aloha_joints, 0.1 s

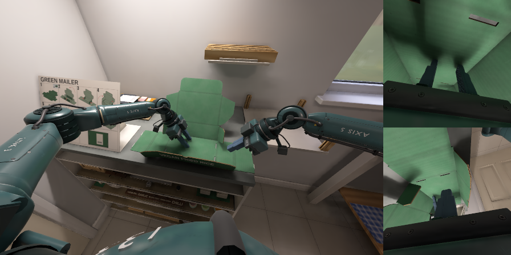R joints 91 45 -98 105 -70 50 -36, 458 -62 96, 4 61 -79, -100 6 -1, 0. L joints 79 40 -92 81 -72 61 -57, 530 122 18, 1 -51 -86, 100 0 1, 40. Torso joints 403. Base. Head 12 40. Camera 112 17 462, 75 16 -64, 20 -98 0
[1.384, 0.690, -1.606, 1.412, -1.249, 1.060, -0.988, 0.36, 1.589, 0.790, -1.718, 1.830, -1.225, 0.865, -0.631, 0.00, 0.403, 0.000, 0.000, 0.000, 0.203, 0.692]

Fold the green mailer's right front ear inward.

[1.373, 0.686, -1.615, 1.409, -1.258, 1.054, -0.991, 0.36, 1.652, 0.870, -1.755, 1.997, -1.295, 0.947, -0.539, 0.00, 0.403, 0.000, 0.000, 0.000, 0.203, 0.692]
